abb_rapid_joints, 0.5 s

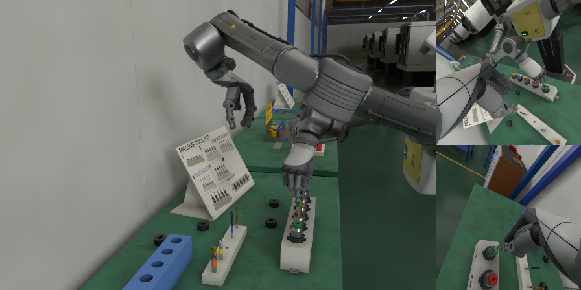R joints 75 14 -65 119 52 -80 49, 449 216 208, 0 0 -100, 43 90 0, 0, tips 17 40 134, 17 61 136, 7 48 68, -11 47 60. L joints 98 65 -65 76 142 -104 -72, 610 262 425, 0 0 -100, 51 86 0, 32, tips 15 -27 134, 26 -75 136, 7 -75 135, -11 -43 71. Torso joints 763. Base. Camera 398 1244 627, 26 -93 -25, -96 -26 -2
T_ROB_R: MoveAbsJ [74.9,14.0,-65.0,118.5,51.7,-79.9,48.9], vmax, fine, tool0;
T_ROB_R: g_MoveTo 0.0;
T_ROB_R: Set_thumb [16.9,40.5,134.5];
T_ROB_R: Set_index [17.1,60.7,136.4];
T_ROB_R: Set_middle [7.2,48.3,67.9];
T_ROB_R: Set_ring [-10.7,47.1,60.2];
T_ROB_L: MoveAbsJ [97.6,64.7,-64.7,76.3,141.7,-103.7,-72.3], vmax, fine, tool0;
T_ROB_L: g_MoveTo 31.7;
T_ROB_L: Set_thumb [14.7,-26.8,134.2];
T_ROB_L: Set_index [26.0,-74.9,135.8];
T_ROB_L: Set_middle [6.6,-74.6,135.1];
T_ROB_L: Set_ring [-10.7,-43.3,71.1];
Set_torso [763.1];
Set_base [0.0,0.0,0.0];

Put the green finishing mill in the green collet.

T_ROB_R: MoveAbsJ [73.9,13.8,-66.0,117.6,50.6,-78.9,48.2], vmax, fine, tool0;
T_ROB_R: g_MoveTo 0.1;
T_ROB_R: Set_thumb [18.3,56.0,129.6];
T_ROB_R: Set_index [20.2,43.9,130.2];
T_ROB_R: Set_middle [7.1,48.3,68.2];
T_ROB_R: Set_ring [-10.7,46.3,60.3];
T_ROB_L: g_MoveTo 31.8;
T_ROB_L: Set_thumb [14.2,-27.0,134.2];
T_ROB_L: Set_index [25.5,-75.6,135.8];
T_ROB_L: Set_middle [6.6,-74.4,135.1];
T_ROB_L: Set_ring [-10.7,-43.3,70.3];
